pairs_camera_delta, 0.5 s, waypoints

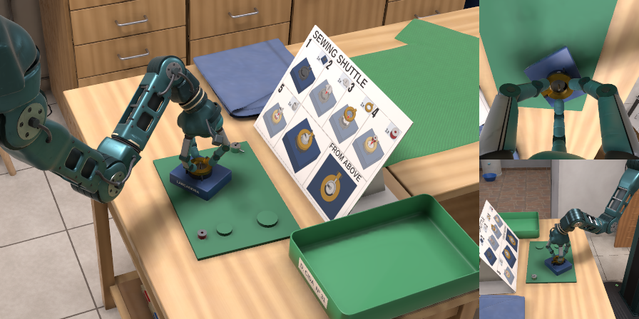R -89 0 1803, -3 77 63, -100 -7 3, 37, tips 0 -27 152, 23 14 151, -23 13 151. Camera 1220, 3 -77 -63

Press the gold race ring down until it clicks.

position x=-2 y=+16 z=+11 grip=+8 thumb thumb_x=+0 thumb_y=-6 thumb_z=+1 index index_x=+4 index_y=+2 index_z=+2 middle middle_x=-4 middle_y=+2 middle_z=+1
